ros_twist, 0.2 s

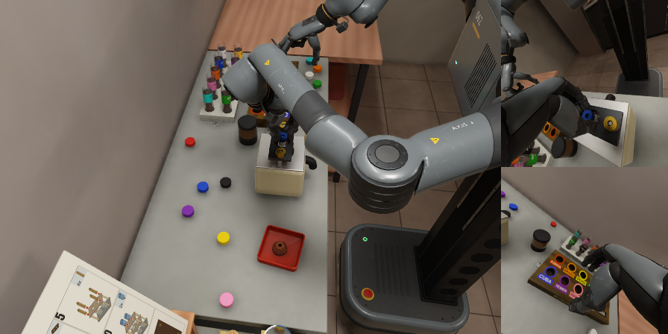R 491 -260 996, 1 0 -100, 100 -1 1, 73, tips 17 2 123, 28 91 125, 6 91 125, -13 40 67. L 508 48 986, 0 2 -100, 70 72 2, 22, tips 18 -26 123, 25 -65 124, 6 -64 124, -14 -43 56. Base. Camera 472 717 1642, 12 -64 -76, -99 -16 -2

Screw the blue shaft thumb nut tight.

right_twist: {linear: {x: 0.000, y: 0.000, z: 0.000}, angular: {x: 0.00, y: 0.00, z: 0.00}}
right_gripper: {position: 0.073}
right_thumb: {thumb_x: 0.000, thumb_y: 0.000, thumb_z: 0.000}
right_index: {index_x: 0.000, index_y: 0.000, index_z: 0.000}
right_middle: {middle_x: 0.000, middle_y: 0.000, middle_z: 0.000}
right_ring: {ring_x: 0.000, ring_y: 0.000, ring_z: 0.000}
left_twist: {linear: {x: 0.000, y: -0.006, z: 0.002}, angular: {x: 0.02, y: -0.02, z: 2.01}}
left_gripper: {position: 0.023}
left_thumb: {thumb_x: 0.000, thumb_y: 0.000, thumb_z: 0.000}
left_index: {index_x: 0.000, index_y: 0.000, index_z: 0.000}
left_middle: {middle_x: 0.000, middle_y: -0.006, middle_z: -0.001}
left_ring: {ring_x: 0.000, ring_y: 0.005, ring_z: 0.005}
cmd_vel: {linear: {x: 0.000, y: 0.000}, angular: {z: 0.00}}
